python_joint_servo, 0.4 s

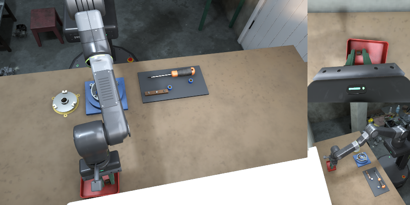R joints -7 72 32 -1 55 2, 872 29 27, 34 3 -94, 9 -100 0, 22. Torso joints 420. Base. Camera 986 120 750, -46 13 -88, 18 98 6
arm.servo_j([-0.118, 1.264, 0.562, -0.011, 0.964, 0.032])
arm.gripper.move(0.022)
torso.move(0.420)
base.move(0.000, 0.000, 0.000)

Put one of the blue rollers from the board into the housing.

arm.servo_j([-0.121, 1.227, 0.576, 0.009, 0.993, 0.058])
arm.gripper.move(0.034)
